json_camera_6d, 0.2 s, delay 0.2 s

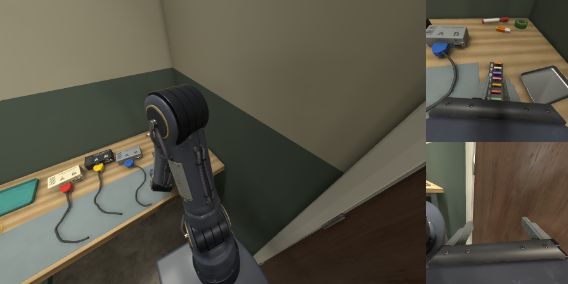R 364 542 223, 30 -60 74, 93 0 -38, 110. L -234 123 706, -28 -6 96, 93 -25 26, 32. Camera 610, 0 -72 -69
{"right": {"position": [0.364, 0.542, 0.223], "rotation": [-0.226, -0.796, -0.561, 0.925, 0.004, -0.379], "gripper": 0.110}, "left": {"position": [-0.234, 0.123, 0.706], "rotation": [-0.223, -0.966, -0.127, 0.933, -0.250, 0.260], "gripper": 0.032}}

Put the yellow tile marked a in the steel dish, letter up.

{"right": {"position": [0.364, 0.542, 0.223], "rotation": [-0.226, -0.797, -0.561, 0.925, 0.004, -0.379], "gripper": 0.110}, "left": {"position": [-0.234, 0.123, 0.706], "rotation": [-0.223, -0.966, -0.128, 0.933, -0.250, 0.260], "gripper": 0.015}}
